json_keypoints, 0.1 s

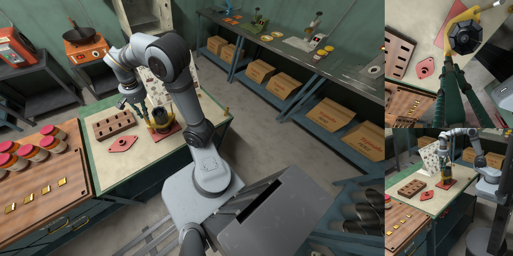R 507 97 208, 1 0 -100, -26 -96 -1, 22. Base. Camera -1 129 747, 46 -31 -83, -56 -83 0
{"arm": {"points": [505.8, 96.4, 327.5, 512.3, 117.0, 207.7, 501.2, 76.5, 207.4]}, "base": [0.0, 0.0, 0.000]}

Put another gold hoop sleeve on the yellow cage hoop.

{"arm": {"points": [504.6, 96.7, 312.5, 510.4, 114.1, 192.7, 501.3, 80.6, 192.4]}, "base": [0.0, 0.2, 0.000]}
